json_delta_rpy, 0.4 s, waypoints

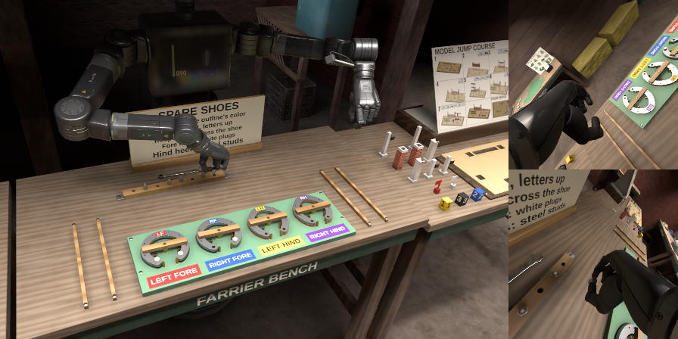R 341 -12 86, -1 -1 -100, -11 99 0, 2, tips 18 34 106, 19 58 108, 6 44 65, -10 42 58, -21 42 52. L 522 363 301, 1 -1 -100, -94 34 -1, 14, tips 18 -26 106, 17 -68 108, 6 -43 74, -10 -40 66, -21 -39 60. Base. Camera 1396 -405 920, -72 37 -59, 40 91 7

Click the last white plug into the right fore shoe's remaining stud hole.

{"right": {"position": {"x": 61.8, "y": -22.8, "z": 2.8}, "rotation": {"roll": -0.2, "pitch": -0.5, "yaw": -34.8}, "grip": 0.00, "thumb": {"thumb_x": 0.9, "thumb_y": 5.5, "thumb_z": -1.9}, "index": {"index_x": 1.1, "index_y": -6.5, "index_z": -4.2}, "middle": {"middle_x": 0.0, "middle_y": 0.0, "middle_z": -0.5}, "ring": {"ring_x": 0.0, "ring_y": 0.8, "ring_z": -1.3}, "little": {"little_x": 0.6, "little_y": -0.4, "little_z": 0.0}}, "left": {"position": {"x": -0.3, "y": 0.3, "z": 0.1}, "rotation": {"roll": -0.1, "pitch": 0.1, "yaw": 0.7}, "grip": 0.14, "thumb": {"thumb_x": 0.0, "thumb_y": 0.3, "thumb_z": 0.2}, "index": {"index_x": 0.0, "index_y": 1.6, "index_z": -0.5}, "middle": {"middle_x": -0.3, "middle_y": -0.1, "middle_z": -0.4}, "ring": {"ring_x": 0.0, "ring_y": 0.0, "ring_z": -0.6}, "little": {"little_x": 0.0, "little_y": 0.1, "little_z": -0.6}}}
